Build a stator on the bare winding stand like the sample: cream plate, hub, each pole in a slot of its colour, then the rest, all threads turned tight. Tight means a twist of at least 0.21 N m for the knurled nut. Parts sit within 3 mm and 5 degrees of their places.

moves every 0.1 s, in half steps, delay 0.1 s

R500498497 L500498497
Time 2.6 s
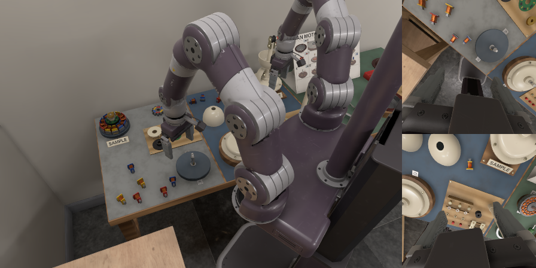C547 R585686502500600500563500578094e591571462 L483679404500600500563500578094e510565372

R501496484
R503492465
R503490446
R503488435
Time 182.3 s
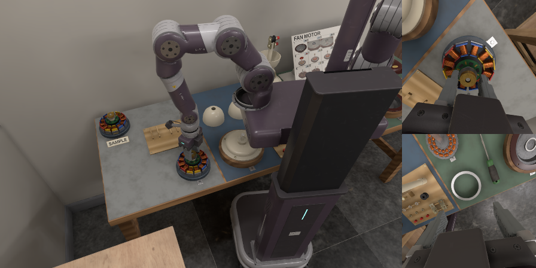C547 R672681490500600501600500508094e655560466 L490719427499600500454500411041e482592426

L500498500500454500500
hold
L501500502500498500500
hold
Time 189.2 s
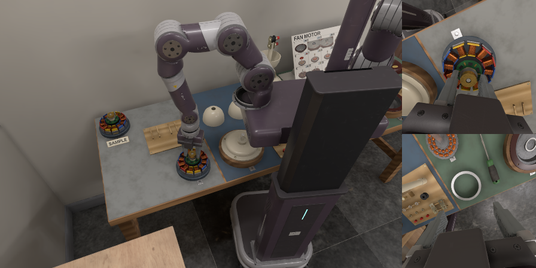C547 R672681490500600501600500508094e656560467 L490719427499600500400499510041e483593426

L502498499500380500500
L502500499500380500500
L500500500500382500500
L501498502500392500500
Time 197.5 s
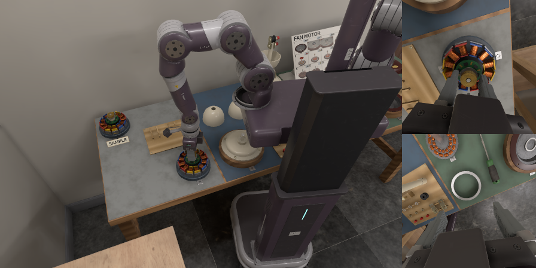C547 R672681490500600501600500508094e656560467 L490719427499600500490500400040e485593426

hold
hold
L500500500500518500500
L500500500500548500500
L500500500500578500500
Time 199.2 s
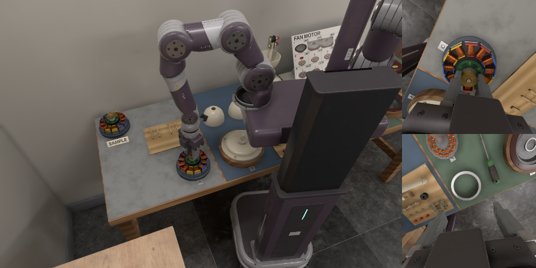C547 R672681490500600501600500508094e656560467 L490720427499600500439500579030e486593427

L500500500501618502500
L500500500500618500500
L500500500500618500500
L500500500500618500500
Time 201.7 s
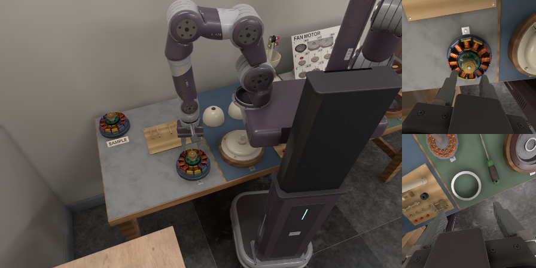C547 R672681490500600501600500508094e656560467 L491704427499600500600501509054e496577427

L503442495502458499500
L503466497499476498500
L501486497499490498500
Le458490492
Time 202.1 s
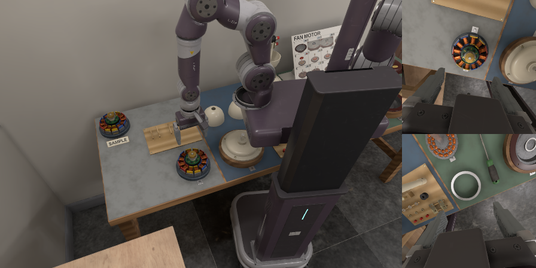C547 R672681490500600501600500508094e656560467 L491691425499600500592501539094e506566428

hold
hold
L501500502
hold
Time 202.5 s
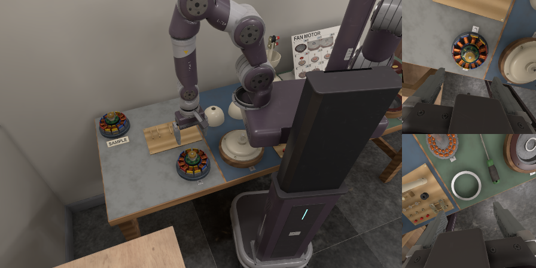C547 R672681490500600501600500508094e656560467 L491691425499600500592501540094e501565427

hold
hold
hold
hold
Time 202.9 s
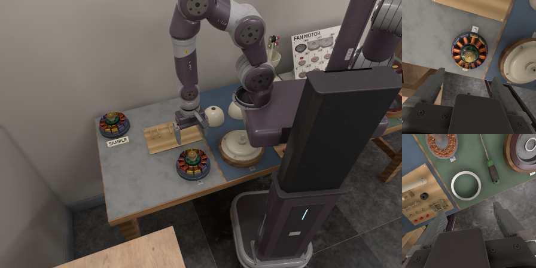C547 R672681490500600501600500508094e656560467 L491691425499600500592501540094e501565427

hold
hold
hold
hold
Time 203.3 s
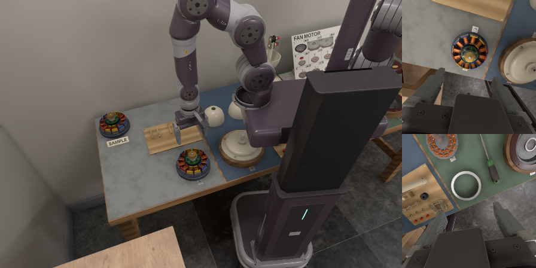C547 R672681490500600501600500508094e656560467 L491691425499600500592501540094e501565427

hold
hold
hold
hold
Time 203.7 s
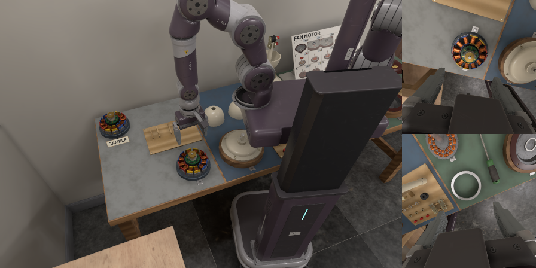C547 R672681490500600501600500508094e656560467 L491691425499600500592501540094e501565427

done
